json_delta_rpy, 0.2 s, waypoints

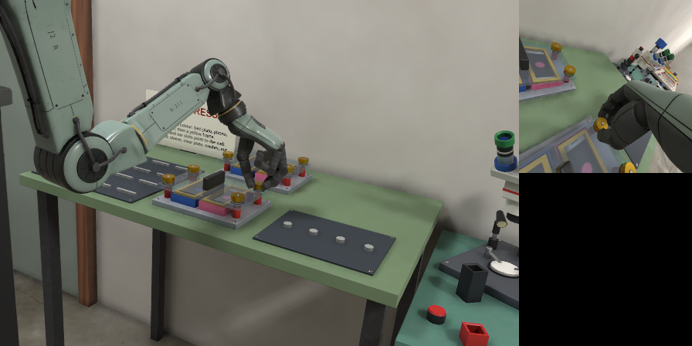R 531 -237 66, 2 -1 -100, 36 -93 2, 17, tips 15 37 148, 31 75 150, 7 71 147, -13 52 68. Camera -490 -543 431, 91 27 -31, 31 -95 8

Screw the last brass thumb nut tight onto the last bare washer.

{"arm": {"position": {"x": 2.2, "y": -0.6, "z": -0.1}, "rotation": {"roll": -0.2, "pitch": 0.5, "yaw": -7.3}, "grip": 0.03, "thumb": {"thumb_x": 18.5, "thumb_y": 30.6, "thumb_z": -11.4}, "index": {"index_x": -4.2, "index_y": -17.4, "index_z": -6.1}, "middle": {"middle_x": 0.0, "middle_y": -7.6, "middle_z": -2.8}, "ring": {"ring_x": 0.0, "ring_y": 0.1, "ring_z": 0.0}}}
